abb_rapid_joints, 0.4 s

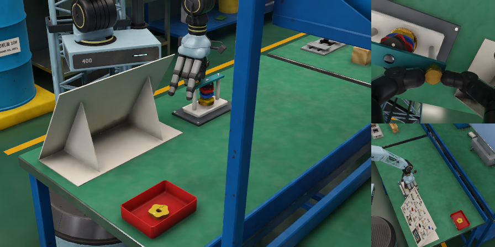R joints -19 16 14 126 -9 38 88, 484 252 976, 1 -3 -100, 67 -74 3, 19, tips 0 -23 157, 30 94 176, 0 20 160, -30 105 172. Torso joints 484. Base. Camera 1905 -309 1640, -83 31 -47, 34 94 2
MoveAbsJ [-19.3,16.4,13.9,126.5,-9.0,38.1,87.6], vmax, fine, tool0;
g_MoveTo 19.0;
Set_thumb [0.0,-22.6,157.2];
Set_index [30.3,93.9,176.1];
Set_middle [0.0,19.7,159.6];
Set_ring [-30.3,105.4,172.0];
Set_torso [484.4];
Set_base [0.0,0.0,0.0];

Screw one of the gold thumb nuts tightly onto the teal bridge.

MoveAbsJ [-18.2,16.3,15.3,126.6,-9.6,38.2,81.6], vmax, fine, tool0;
g_MoveTo 20.7;
Set_thumb [0.0,-23.6,157.2];
Set_index [30.3,94.0,176.0];
Set_middle [0.0,20.7,159.2];
Set_ring [-30.3,106.8,171.5];
Set_base [0.1,0.0,0.0];
